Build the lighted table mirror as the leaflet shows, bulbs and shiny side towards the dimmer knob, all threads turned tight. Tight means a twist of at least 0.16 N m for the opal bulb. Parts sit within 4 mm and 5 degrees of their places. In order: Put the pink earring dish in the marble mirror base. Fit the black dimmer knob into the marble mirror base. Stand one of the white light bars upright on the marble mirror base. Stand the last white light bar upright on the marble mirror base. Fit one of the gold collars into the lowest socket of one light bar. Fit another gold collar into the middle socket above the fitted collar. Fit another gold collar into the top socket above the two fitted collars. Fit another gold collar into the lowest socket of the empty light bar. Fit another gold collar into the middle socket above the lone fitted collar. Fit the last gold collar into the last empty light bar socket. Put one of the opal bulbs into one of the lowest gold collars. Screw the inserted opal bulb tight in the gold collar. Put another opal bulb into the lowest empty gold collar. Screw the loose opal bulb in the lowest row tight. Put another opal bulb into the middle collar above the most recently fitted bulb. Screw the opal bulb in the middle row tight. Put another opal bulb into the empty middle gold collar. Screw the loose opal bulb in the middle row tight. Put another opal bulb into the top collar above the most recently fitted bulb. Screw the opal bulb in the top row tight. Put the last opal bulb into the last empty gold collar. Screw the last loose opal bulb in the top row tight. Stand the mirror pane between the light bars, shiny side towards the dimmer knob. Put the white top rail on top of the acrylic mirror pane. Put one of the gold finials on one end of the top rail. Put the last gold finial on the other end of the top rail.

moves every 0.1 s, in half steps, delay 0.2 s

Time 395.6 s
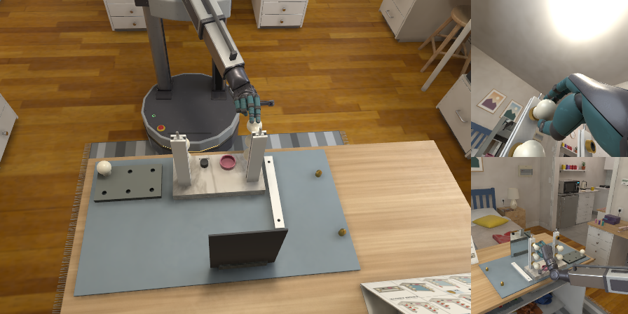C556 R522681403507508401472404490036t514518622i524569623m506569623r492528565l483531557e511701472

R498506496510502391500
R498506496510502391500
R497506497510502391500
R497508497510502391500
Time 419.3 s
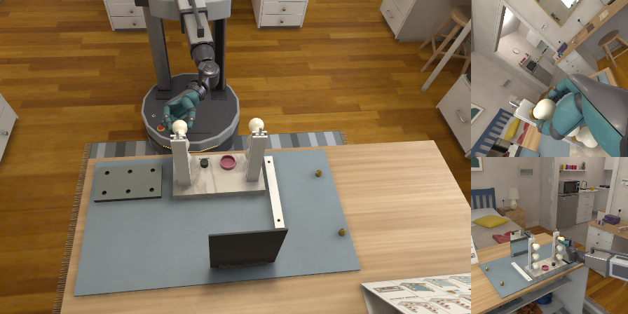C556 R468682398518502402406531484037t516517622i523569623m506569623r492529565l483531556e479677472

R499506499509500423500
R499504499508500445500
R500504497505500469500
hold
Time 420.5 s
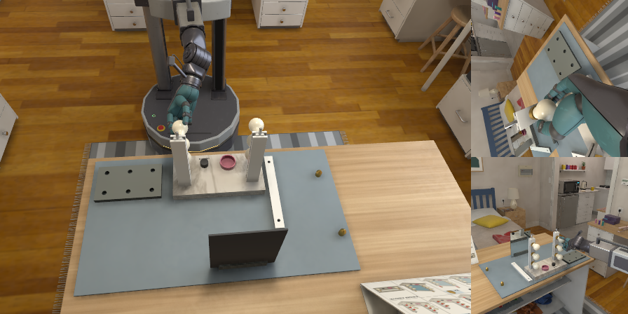C556 R468683398517497402443582488040t515516622i523570623m506570623r492529565l483531556e472666471

R496502504495500543500t500499500i500501500m500501500r500500499
R496502507493500568500t500496500i500505500m500505500r501500500l500500501
R497500511492500589500t500495500i500508500m500509500r500500503l500499505
R498500514490500601500t500497500i500507500r500502509l500500509
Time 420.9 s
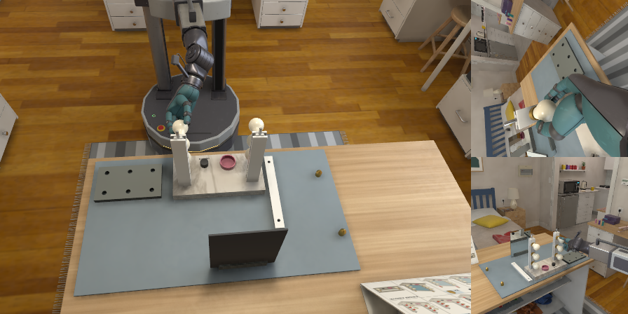C556 R467683399518499402427566486043t515514622i523572623m506572623r492528565l483531556e476670473

R498500514489500605500t500501500m500504500l500501510
R500500508489500608500t500504500i500502500r499501506
R501498501489500608500t500504500r499501503l499501504
R503500497487500606500r500501503
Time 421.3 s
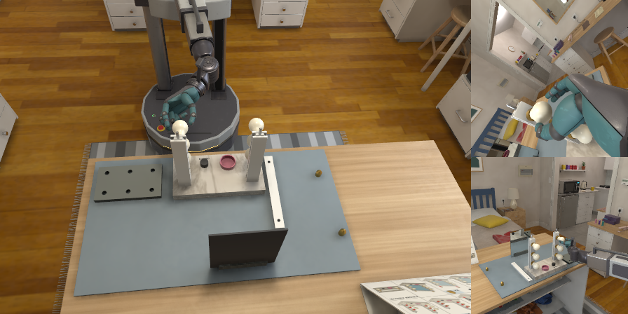C556 R467682403516506402401496484053t515512622i523579623m506580623r492530574l482531565e479685476

R503502497489500608500l500501502
R501502499489500608500l501501503
R501502499489498608500r500500501
R500504497489498608500
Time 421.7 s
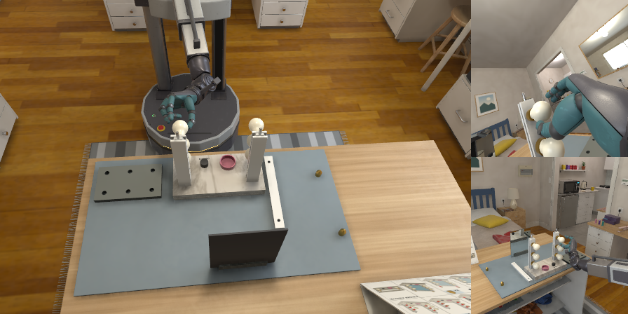C556 R468682403510509401435425487050t515515622i523580623m506580623r492531577l482532568e471698475

R500506497489498608500l500500501
R501508499489498608500
R500506497490498606500
R500506497490500606500
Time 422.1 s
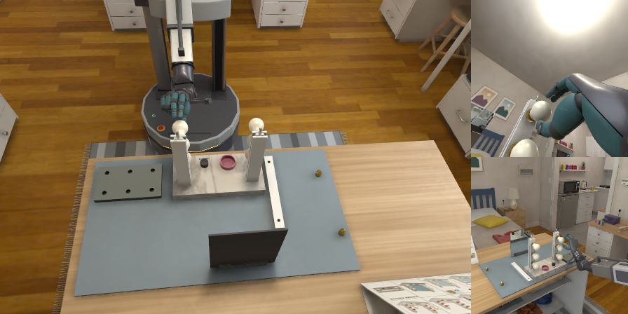C556 R468682403504506400510401494050t515515622i523580623m506580623r492531578l482532570e456701474

R499508499490500609500
R497506497491498608500
R496506496491498608500
R497506489491498608500
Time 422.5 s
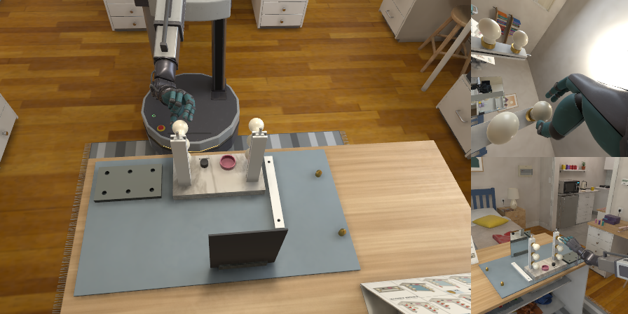C556 R469682403501500400579439501050t515515622i523580623m506580623r492531578l482532570e443692472

R498506484491500608500
R498508482491500605500
R497506483493500595500
R495504485495500578500
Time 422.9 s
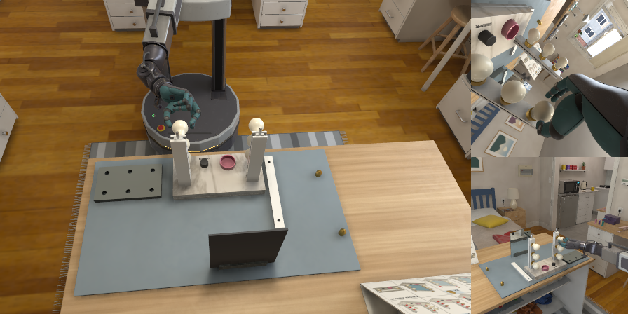C556 R469683401504493400599515503050t515515622i523580623m506580623r492531578l482532570e441676470

R497504489496500557500
R498504493499500530500
hold
hold
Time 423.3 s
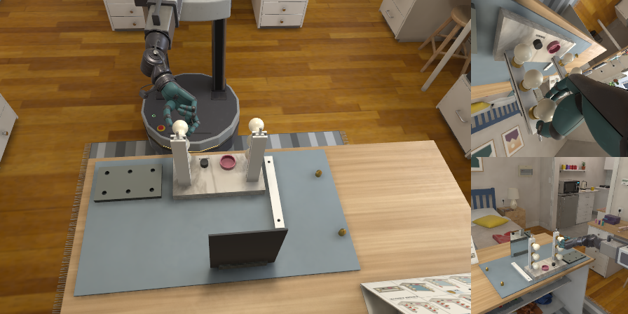C556 R468683398508491401578563501050t515515622i523580623m506580623r492531578l482532570e445668469

hold
R501504499499502499500t500503500i500496500m500496500
R501504499499504499500t500504500i500495500m500494500
R500504500500504500500t500504500i500495500m500494500
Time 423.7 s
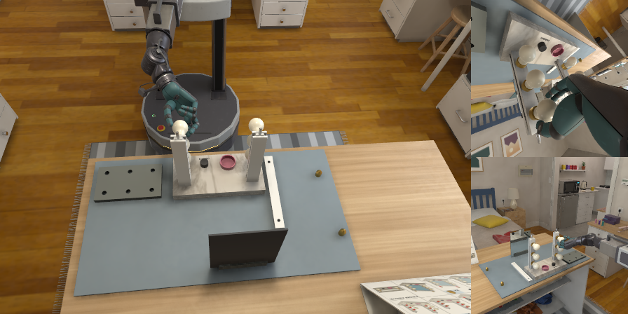C556 R469683398507492401577564500049t515515622i523579623m506579623r492531578l482532570e446668469

R500504500t500498500i500495500m500494500
R500504500500502500500i500495500m500494500
Ri500495500m500494500
Ri500495500m500499500
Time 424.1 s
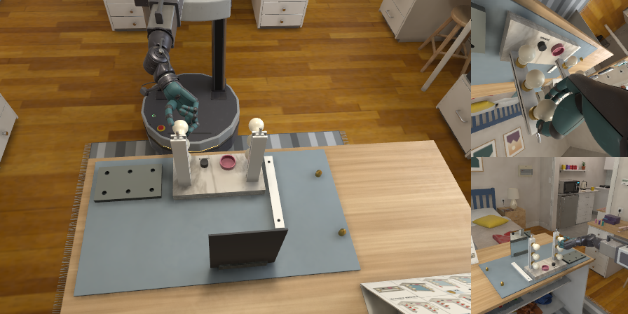C556 R469683399505491401577564498042t515515622i523572623m506572623r492531578l482532570e447669470

R498502496i500495500
Rt500506499i500498500m500496499
R499502499500500497500t501514498i499495499m500492498r500499497l501499498
R499502499501500479500t501519496i499492498m500490497r500499496l501499496
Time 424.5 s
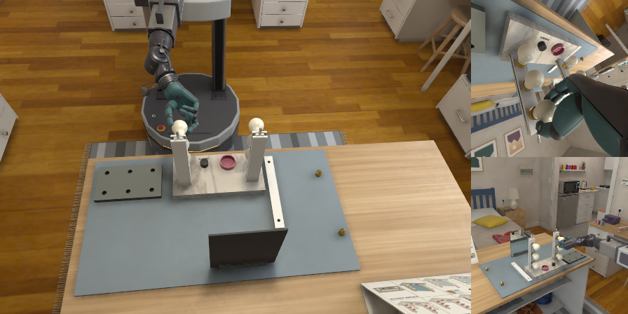C556 R469683399505491401577564498040t515514622i524569623m506570623r492531578l482532570e447669470

R500502497503500456500i499491498r500499496l502499496
R500502497505498431500t501518496i499490498m499489496r500499496l502499496
R501502499506498412500t502519496r500499496l501499496
R500500497507498399500t503521495i499489498m499488496r500499496l501499496
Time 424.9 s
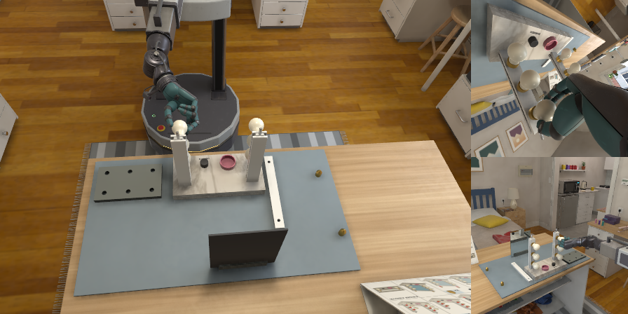C556 R469683399502493400593537500037t514517622i524568623m507568623r492530575l483531565e444674469

R498500496507498394500t503524495i498489498m500487496r500499496l501499496
R498500496507498391500t504525494r500499496l501500497
R498500496507498391500i498489497r500499496l500500498
R498502496507498391500m499487495r500499496l500501498
